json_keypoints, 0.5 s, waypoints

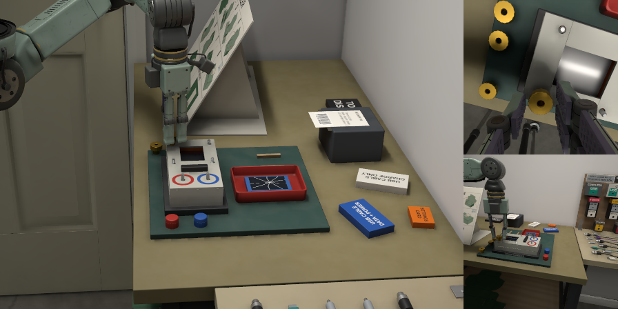R 506 -270 100, 0 0 -100, -13 -99 0, 31. Camera -84 -1502 767, 45 76 -47, 87 -50 2
{"arm": {"points": [506.3, -269.7, 219.5, 509.5, -244.6, 99.5, 502.9, -295.3, 99.6]}}

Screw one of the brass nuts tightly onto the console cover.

{"arm": {"points": [506.3, -269.6, 219.3, 504.0, -260.2, 99.3, 508.3, -279.9, 99.4]}}
